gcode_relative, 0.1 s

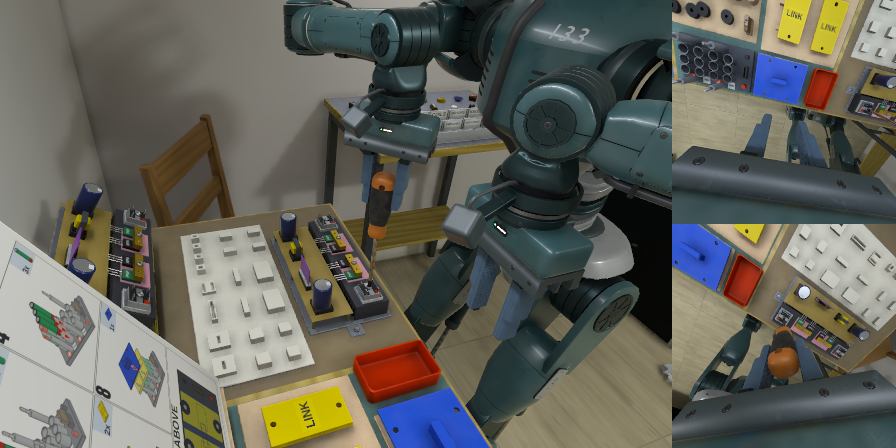R 342 42 219, 0 -1 -100, 72 -70 0, 32. L 329 275 216, 0 0 -100, 0 -100 0, 34. Base. Camera 609 520 534, -32 -76 -56, -94 35 6

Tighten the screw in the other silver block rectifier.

T1 G91 G1 X-0.3 Y0.4 Z0.0 A0.0 B0.0 C-11.8 S19.8
